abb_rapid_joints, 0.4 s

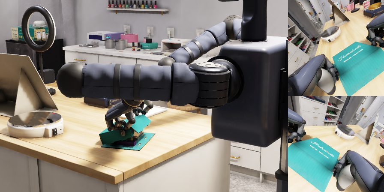R joints 111 40 -126 110 74 -31 58, 531 -88 55, -11 18 -98, 89 45 -2, 0, tips 21 44 80, 18 45 124, 6 43 74, -10 40 67, -22 39 60. L joints 94 38 -105 128 46 -78 115, 475 75 55, 3 -22 -98, -98 -21 1, 0, tips 21 -44 80, 18 -46 124, 6 -43 74, -10 -40 66, -22 -39 60. Torso joints 673. Base. Camera -500 1237 538, 59 -78 -23, -80 -60 -2
T_ROB_R: MoveAbsJ [110.7,39.9,-125.8,109.7,74.3,-30.6,57.7], vmax, fine, tool0;
T_ROB_R: g_MoveTo 0.0;
T_ROB_R: Set_thumb [21.1,43.6,80.4];
T_ROB_R: Set_index [17.6,45.1,123.6];
T_ROB_R: Set_middle [6.1,43.3,74.1];
T_ROB_R: Set_ring [-10.0,39.8,66.6];
T_ROB_R: Set_little [-22.1,38.8,59.6];
T_ROB_L: MoveAbsJ [94.3,37.9,-104.9,127.6,46.2,-78.0,114.7], vmax, fine, tool0;
T_ROB_L: g_MoveTo 0.0;
T_ROB_L: Set_thumb [21.2,-43.7,80.3];
T_ROB_L: Set_index [17.6,-45.7,123.7];
T_ROB_L: Set_middle [6.3,-43.4,74.5];
T_ROB_L: Set_ring [-10.1,-40.3,66.1];
T_ROB_L: Set_little [-22.2,-38.9,59.7];
Set_torso [672.6];
Set_base [0.0,0.0,0.0];

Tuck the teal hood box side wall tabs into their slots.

T_ROB_R: MoveAbsJ [107.7,39.4,-124.6,112.1,61.4,-34.5,67.8], vmax, fine, tool0;
T_ROB_R: Set_thumb [21.4,44.6,81.0];
T_ROB_R: Set_index [16.5,50.7,124.8];
T_ROB_R: Set_middle [6.6,43.5,74.1];
T_ROB_R: Set_ring [-10.0,39.8,66.7];
T_ROB_R: Set_little [-21.8,38.6,60.1];
T_ROB_L: MoveAbsJ [92.9,33.9,-106.6,126.3,44.8,-82.2,116.6], vmax, fine, tool0;
T_ROB_L: Set_thumb [20.9,-44.3,80.2];
T_ROB_L: Set_index [16.3,-51.6,125.8];
T_ROB_L: Set_middle [6.0,-43.7,73.9];
T_ROB_L: Set_ring [-10.2,-40.3,66.4];
T_ROB_L: Set_little [-22.2,-38.6,59.9];
Set_torso [671.6];
